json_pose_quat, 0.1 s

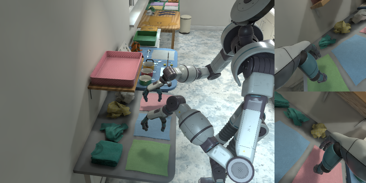R 571 -185 834, 0 0 -100, 100 7 0, 77, tips 22 9 153, 30 106 155, 6 107 154. L 524 216 909, 0 1 -100, -100 6 0, 77, tips 22 -9 153, 30 -106 155, 6 -107 154. Base. Camera 456 1285 1892, 13 -82 -56, -99 -15 -1
{"right": {"position": [0.571, -0.185, 0.834], "rotation": [0.002, 0.682, 0.731, 0.001], "gripper": 0.077, "thumb": [0.022, 0.009, 0.153], "index": [0.030, 0.106, 0.155], "middle": [0.006, 0.107, 0.154]}, "left": {"position": [0.524, 0.216, 0.909], "rotation": [0.002, -0.684, 0.729, 0.004], "gripper": 0.077, "thumb": [0.022, -0.009, 0.153], "index": [0.030, -0.106, 0.155], "middle": [0.006, -0.107, 0.154]}, "base": [0.000, 0.000, 0.000]}

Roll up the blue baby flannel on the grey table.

{"right": {"position": [0.547, -0.165, 0.829], "rotation": [0.002, 0.673, 0.740, 0.001], "gripper": 0.058, "thumb": [0.022, 0.019, 0.153], "index": [0.030, 0.095, 0.155], "middle": [0.006, 0.096, 0.154]}, "left": {"position": [0.507, 0.193, 0.889], "rotation": [0.002, -0.678, 0.735, 0.004], "gripper": 0.058, "thumb": [0.022, -0.019, 0.153], "index": [0.030, -0.095, 0.155], "middle": [0.006, -0.096, 0.154]}}
